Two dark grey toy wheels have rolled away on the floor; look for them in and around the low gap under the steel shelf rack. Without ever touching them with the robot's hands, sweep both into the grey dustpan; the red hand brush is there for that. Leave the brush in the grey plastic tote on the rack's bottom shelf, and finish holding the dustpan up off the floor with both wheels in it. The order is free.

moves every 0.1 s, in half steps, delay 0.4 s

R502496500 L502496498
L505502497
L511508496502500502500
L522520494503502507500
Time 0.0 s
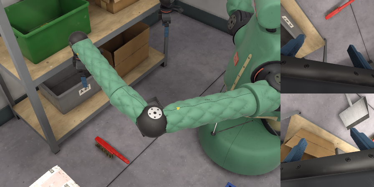C547 R529762619500600500505500400110e622684701 L426750504500600500505500400110e506712407

L532530493502502511500
L543544489503504513500
L554560485503504515500
L565570483504504517500e526540436
L571574484504504519500
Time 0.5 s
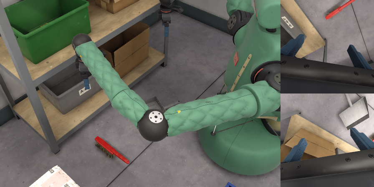C547 R529762619500600500505500400110e622684701 L430753503497600501505501400110e507714404

L573576483506506520500
L576578481506506520500
L572576480506506518500
L571578482508506518500e538548449
L567578482511506515500
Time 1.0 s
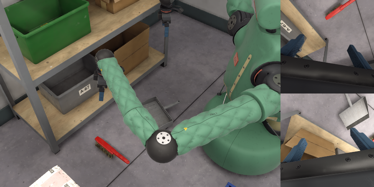C547 R529762619500600500505500400110e623685701 L446771500481598504500504400110e513723387

L566578479516508514496
L564584477520510510500
L560584478525510507495e569564435
L558586476527512506500
L561586474530512504500
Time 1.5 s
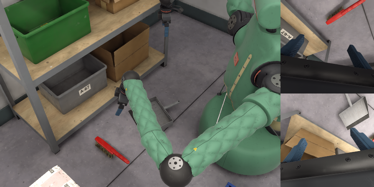C547 R529762619500600500505500400110e622685701 L465793495465593513493512401110e525736371

L559586474532512503500
L559588474532514503497e590552441
L559586474532514505500e587542449
L559586472532514505500e583536454
L557586471534514505500e575530463
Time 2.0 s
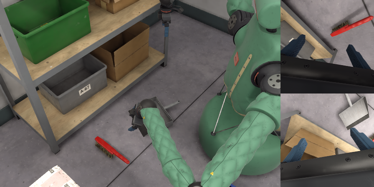C547 R529762619500600500505500400110e622684701 L481817489462584539482534408105e545753353

L557584473532512503500e560518470
L550570476528510502500e534504483
L536550483520508502497
L528540485516506503497
L527534489514506501497
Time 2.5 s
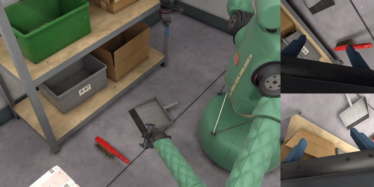C547 R529762619500600500505500400110e622685701 L498843481467565568468561427102e571765338

L527536489514506501500
L523534489512506502500
L523534487512506502500
L523530487512506501500
L523528489512506501500
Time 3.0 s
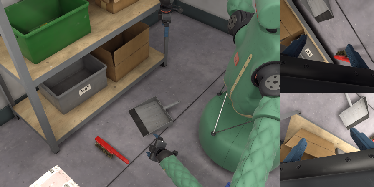C547 R529762619500600500505500400110e622685701 L507855477470552580463571440099e569759337

L520524492510504500500
L511512496
R502498498
hold
hold
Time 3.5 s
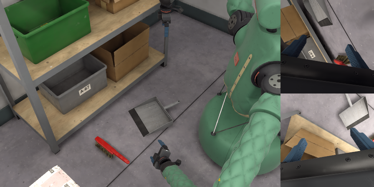C547 R529762619500600500505500400110e622685701 L512863474473543586459576449099e558751342

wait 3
L500496500
hold
R502496500
hold
hold
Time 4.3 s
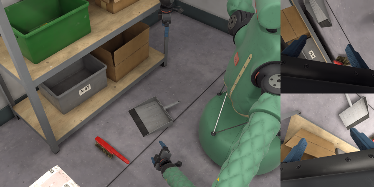C547 R529762619500600500505500400110e622685701 L513864474473542587459577450099e557752342

R498504500 L497496497e502502498
R495512497500498502500 L493496492502496498500e509508496
R489526496501494504500 L485494483503492495500e519508490
R481542494501490504500 L477490475504488491500
R473560492501486506500 L467488464506482489500
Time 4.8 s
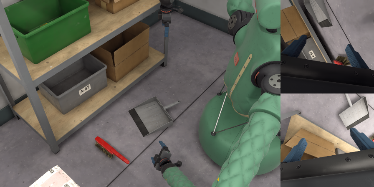C547 R529762619500600500505500400110e622685701 L513864474473542587459577450099e557752342

R465578491500482508500 L456486456509478486500
R467576493502484509500 L457484454509478486500
R471568494503486507500 L461484461508480490500
R473562492501486506500e480668498 L467488462508480490500
R471570492500486508500 L464486460509480488500
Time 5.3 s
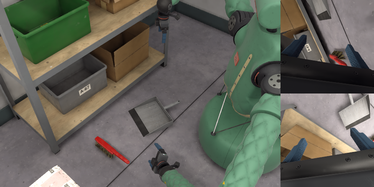C547 R524775617496600500514501401110e616696703 L507862467467541585471581449099e562752339

R461582490502482511500 L453484451510476484500e510486490
R460596487502480511500 L448484446510472482500e512488490
R460600487502480511500 L448482446510472482500
R465598493499482512497 L452484457510474480500
R476598499499486516500 L456490474511476478500
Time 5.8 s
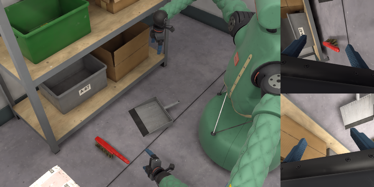C547 R514797615489599500530503405110e609740704 L494858454454539580494588453099e568748335

R491596506496490520495 L464494494509478477500
R503598513493494521500 L472500515509480475500
R514594521493498525500e534462513 L480504535510484471500e475520519
R525596528490502529500e527434518 L487508552511486470500e462518527
R532594531487504530497e523436515 L489506563509488469497
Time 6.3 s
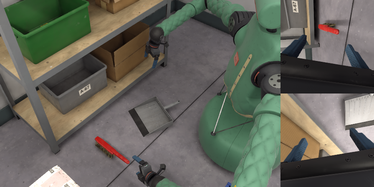C547 R506825614477597496543506410105e611757700 L482856445445542572523590464099e571748333

R536594532487504530500e525462509 L492512566509488469500
R536590532488504528500 L492510558507488475495
R536590532488504526500e529512500 L496512546508488483500
R535582528489504524500e531528496 L498510530506488493493
R533576526489502524500e553554489 L500514518503486503500
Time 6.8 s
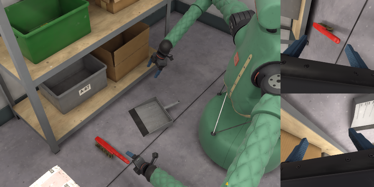C547 R512851621454588488540509409102e618745704 L478858459448551569551583477096e559749340

R528568524491502523497e578578482 L502514509502484511494e493526515
R524558521492504519497e585582475 L505516495500484520500e521554498
R519540516495504513500e573570475 L508518483498484528494e537566491
R512522511498502508500 L507516479500482531500
R507512508499500504500 L508518479499482533494
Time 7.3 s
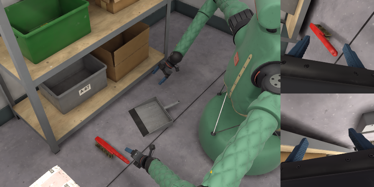C547 R520872628437575481536507407102e626750703 L477862467444551565557581487078e549747347

R502502502500500502500 L508516481497482532500
R500498500 L510516480497482532500
L510512480500482531500e512550513
L510512482500484529500
L507510485499488524500
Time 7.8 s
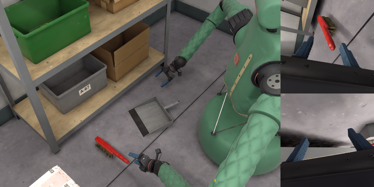C547 R523881631430569480534507406099e643765698 L479868462421532553534594493066e557765347

L508508490498490518497
L506504493499492512497
L503502497500494508500
L500498498
hold
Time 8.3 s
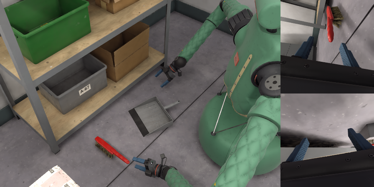C547 R523881631430569480534507406099e643766698 L482871457410513542512599494065e560776350

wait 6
R500494500
hold
hold
hold
R504488491 L496502501502506500487
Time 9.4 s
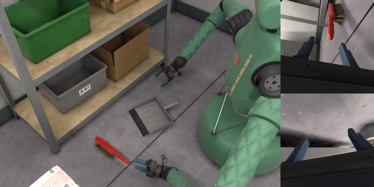C547 R523881631430569480534507406099e643765698 L482872457409510539508599494063e561778351

R508478479500498500500 L491508502502512502481
R516466464498498500500 L483514504502520502500e481494512
R523456450498496498500 L478518508503524503500e474492517
R528450434498496498500 L475514511503520503500
R534448417497494497500 L474510515502514500500
